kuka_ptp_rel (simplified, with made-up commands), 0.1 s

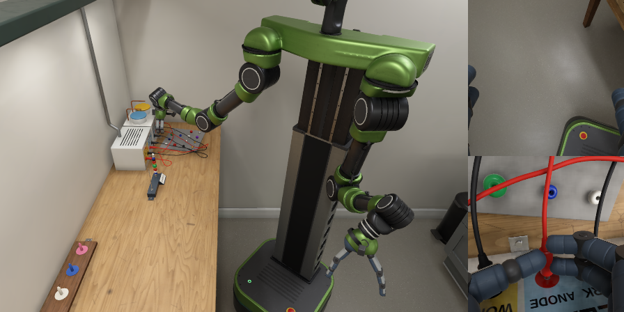R joints 87 37 61 -20 -76 -129, 96 -853 50, 18 7 -98, 71 68 18, 0, tips 0 -9 125, 12 8 129, -12 10 130. L joints 44 -17 144 45 -113 70, 361 360 153, 47 25 -85, 22 -96 -16, 126, tips 0 75 145, 12 -74 147, -12 -74 147. Torso joints 665. Base. Camera 1005 406 961, -64 -51 -58, -64 77 3

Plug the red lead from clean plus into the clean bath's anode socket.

R: PTP_REL {A1 -0.28, A2 0.76, A3 -1.38, A4 -0.17, A5 0.47, A6 0.48}
R: GRIP(0.0)
L: PTP_REL {A1 -0.09, A2 -0.01, A3 0.02, A4 -0.05, A5 0.04, A6 0.06}
